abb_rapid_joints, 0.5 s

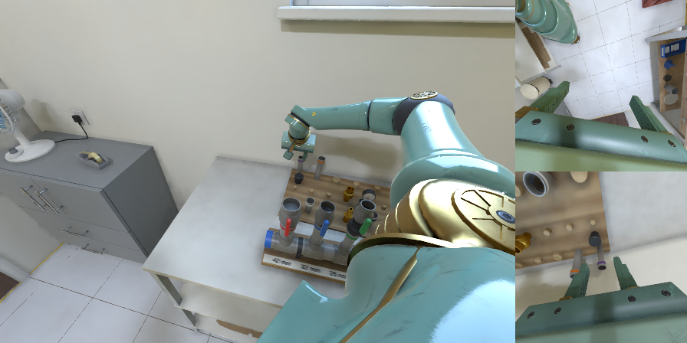R joints 100 79 -115 85 -133 75 -124, 441 -627 181, 17 -37 -91, 89 46 -2, 44. L joints 125 10 63 92 7 136 15, 212 580 529, 0 0 -100, 0 100 0, 110. Torso joints 394. Base. Head -46 40. Camera 106 -61 641, 53 -55 -64, -72 -70 0
T_ROB_R: MoveAbsJ [99.8,79.3,-115.5,84.7,-133.1,74.9,-123.7], vmax, fine, tool0;
T_ROB_R: g_MoveTo 44.4;
T_ROB_L: MoveAbsJ [125.2,10.2,63.3,92.1,6.6,135.8,14.6], vmax, fine, tool0;
T_ROB_L: g_MoveTo 110.0;
Set_torso [394.0];
Set_base [0.0,0.0,0.0];
Set_head [-45.9,40.0];

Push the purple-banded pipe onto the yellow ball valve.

T_ROB_R: MoveAbsJ [86.5,66.5,-114.6,50.3,-112.3,54.2,-134.9], vmax, fine, tool0;
T_ROB_L: MoveAbsJ [125.0,10.3,63.3,92.2,6.8,135.7,14.6], vmax, fine, tool0;
Set_torso [394.9];
